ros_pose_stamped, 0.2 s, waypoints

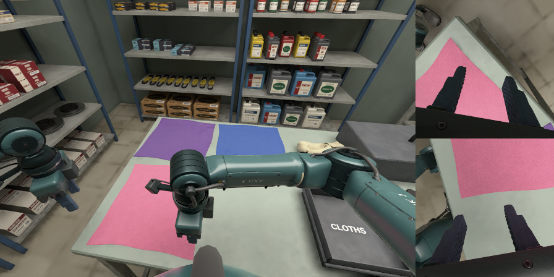R 312 33 100, 1 0 -100, 100 -7 1, 49. L 376 358 124, 0 1 -100, 90 44 1, 48. Base. Head 0 40. Camera 114 0 546, 77 0 -64, 0 -100 0
right_pose: {position: {x: 0.3116, y: 0.0331, z: 0.0999}, orientation: {x: 0.731, y: 0.682, z: 0.003, w: 0.002}}
right_gripper: {position: 0.0494}
left_pose: {position: {x: 0.3756, y: 0.3576, z: 0.1236}, orientation: {x: -0.529, y: -0.849, z: -0.005, w: 0.001}}
left_gripper: {position: 0.0478}
base: {forward: 0.0000, left: 0.0000, turn_left: 0.000}
head: {pan: 0.000, tilt: 0.697}

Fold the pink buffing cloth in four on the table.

right_pose: {position: {x: 0.3066, y: 0.0471, z: 0.0819}, orientation: {x: 0.758, y: 0.653, z: 0.003, w: 0.003}}
left_pose: {position: {x: 0.3655, y: 0.3467, z: 0.1156}, orientation: {x: -0.590, y: -0.807, z: -0.001, w: -0.001}}
base: {forward: 0.0000, left: -0.0001, turn_left: 0.000}
head: {pan: 0.000, tilt: 0.698}
